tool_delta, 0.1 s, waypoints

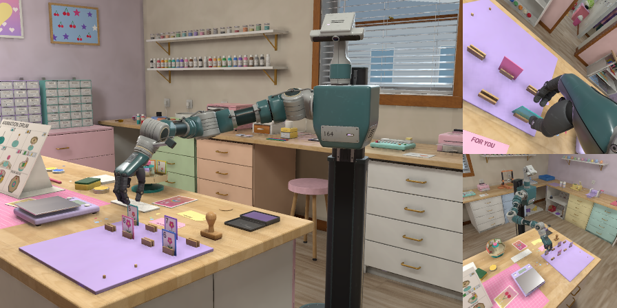R -301 369 1403, 0 100 0, -69 0 -73, 25, tips 15 27 125, 23 67 125, 6 67 126, -10 40 66, -22 39 60. Base. Camera 459, 0 16 99, 100 0 0

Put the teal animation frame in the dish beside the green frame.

R501499502500500500498t500503500i500498500m500497500r500501500l500501499 B500500499
